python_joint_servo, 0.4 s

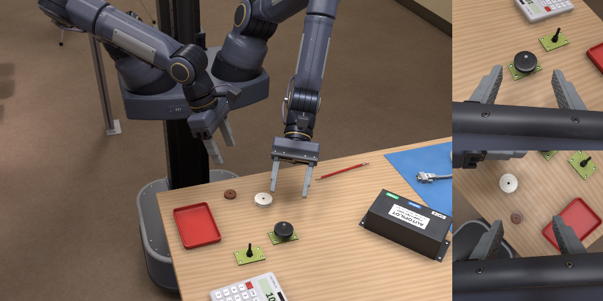R joints 12 46 45 92 129 -51 -2, 539 -39 173, 22 28 -93, 78 -62 0, 64. L joints 3 50 3 101 149 18 -5, 628 96 91, 70 -41 -59, -49 -87 2, 64. Torso joints 523. Camera 1400 -280 867, -76 22 -61, 28 96 0
right.servo_j([0.216, 0.804, 0.778, 1.604, 2.252, -0.896, -0.030])
right.gripper.move(0.064)
left.servo_j([0.047, 0.866, 0.051, 1.765, 2.593, 0.319, -0.092])
left.gripper.move(0.064)
torso.move(0.523)

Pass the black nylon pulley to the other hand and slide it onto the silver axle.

right.servo_j([0.215, 0.805, 0.778, 1.603, 2.251, -0.896, -0.030])
left.servo_j([0.012, 0.791, 0.029, 1.785, 2.507, 0.204, 0.028])
